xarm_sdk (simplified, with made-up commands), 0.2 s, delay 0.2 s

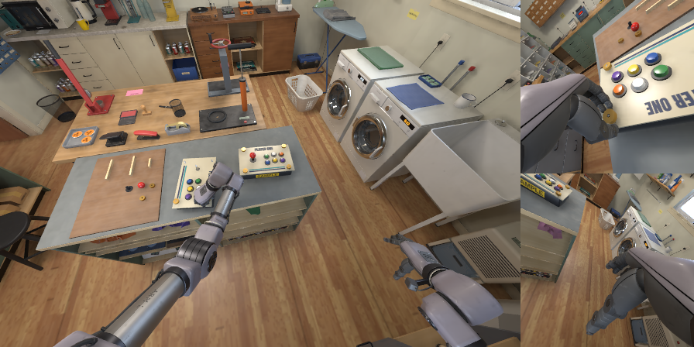R 399 -420 194, 0 0 -100, 100 0 0, 96, tips 15 -12 123, 26 105 124, 5 106 125, -16 106 122, -40 102 103. L 525 338 73, 1 0 -100, 55 -84 1, 32, tips 15 -23 124, 23 -70 125, 5 -70 125, -11 -40 66, -27 -38 59. Base. Head 11 57. Camera 228 14 855, 53 11 -84, 20 -98 0
right.set_servo_cartesian([398.7, -420.3, 193.7, 179.9, 0.0, 90.0])
right.set_gripper_position(850)
right.move_thumb(15.0, -12.1, 123.1)
right.move_index(25.9, 105.4, 124.4)
right.move_middle(5.0, 106.3, 125.3)
right.move_ring(-16.1, 106.2, 121.7)
right.move_little(-39.7, 102.0, 103.2)
left.set_servo_cartesian([524.5, 338.0, 72.7, 179.3, -0.6, 33.3])
left.set_gripper_position(282)
left.move_thumb(15.0, -23.2, 123.9)
left.move_index(22.5, -69.8, 125.2)
left.move_middle(5.0, -70.3, 125.3)
left.move_ring(-11.3, -40.3, 66.2)
left.move_little(-27.1, -37.7, 59.4)
base.move(0.0, 0.0, 0.0)
head.move(11.4, 57.3)

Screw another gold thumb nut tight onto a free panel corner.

right.set_servo_cartesian([398.4, -420.5, 193.7, 180.0, 0.0, 90.0])
left.set_servo_cartesian([523.6, 338.4, 72.9, 179.7, -0.2, 59.9])
left.move_thumb(15.1, -23.4, 124.2)
left.move_index(22.6, -70.6, 125.2)
left.move_middle(5.0, -70.9, 125.4)
left.move_ring(-11.5, -40.2, 65.6)
left.move_little(-27.1, -37.6, 59.5)
head.move(11.3, 57.3)
